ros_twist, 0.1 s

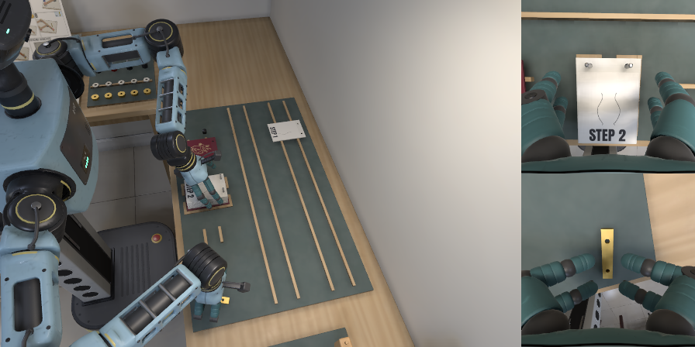R 362 -360 839, 0 0 -100, -35 -94 0, 25, tips 19 -20 109, 19 21 109, -19 20 109, -19 -20 109. L 406 -46 863, 39 0 -92, 0 -100 0, 112, tips 19 64 131, 19 -64 131, -19 -63 131, -19 63 131. Base. Camera 384 -607 1711, 17 55 -82, 97 -23 5

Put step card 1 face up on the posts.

right_twist: {linear: {x: 0.000, y: 0.000, z: 0.000}, angular: {x: 0.00, y: 0.00, z: 0.00}}
right_gripper: {position: 0.025}
right_thumb: {thumb_x: 0.000, thumb_y: 0.000, thumb_z: 0.000}
right_index: {index_x: 0.000, index_y: 0.000, index_z: 0.000}
right_middle: {middle_x: 0.000, middle_y: 0.000, middle_z: 0.000}
right_ring: {ring_x: 0.000, ring_y: 0.000, ring_z: 0.000}
left_twist: {linear: {x: -0.001, y: 0.000, z: 0.060}, angular: {x: 0.00, y: 0.00, z: 0.00}}
left_gripper: {position: 0.108}
left_thumb: {thumb_x: 0.000, thumb_y: -0.055, thumb_z: 0.000}
left_index: {index_x: 0.000, index_y: 0.061, index_z: 0.000}
left_middle: {middle_x: 0.000, middle_y: 0.056, middle_z: 0.001}
left_ring: {ring_x: 0.000, ring_y: -0.055, ring_z: 0.001}
cmd_vel: {linear: {x: 0.000, y: 0.000}, angular: {z: 0.00}}
